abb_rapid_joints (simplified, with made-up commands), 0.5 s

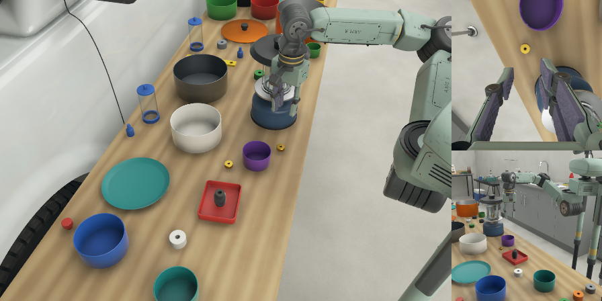R joints 70 110 -73 117 -64 95 -49, 622 -48 169, 0 0 -100, 99 17 0, 36. Torso joints 614. Base. Camera 108 636 847, 52 -47 -71, -67 -74 -1
MoveAbsJ [70.2,110.2,-72.9,116.5,-64.3,95.4,-49.2], v10, fine, tool0;
g_MoveTo 35.8;
Set_torso [614.2];
Set_base [0.0,0.0,0.0];

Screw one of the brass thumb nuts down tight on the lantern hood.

MoveAbsJ [70.2,105.8,-86.0,123.8,-74.6,84.3,-28.4], v300, fine, tool0;
Set_base [0.0,-0.2,0.0];
